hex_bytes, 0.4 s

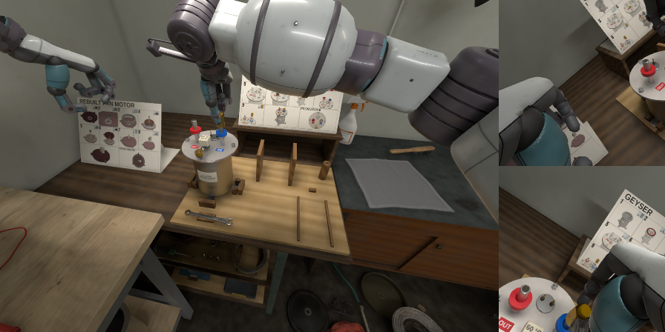R -88 243 527, -1 100 1, 21 -1 98, 8, tips 21 39 153, 24 80 155, 9 55 87. L -411 201 486, -1 100 0, -38 0 -93, 24, tips 24 -27 133, 25 -89 135, 9 -55 93. Base. Head 11 40. Camera 573, 0 64 77, 100 0 0

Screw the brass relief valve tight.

800800800800800800E0F7BA74582280A8B1821800800800800800800800800800CB7800800800800800800800800800800800800800800
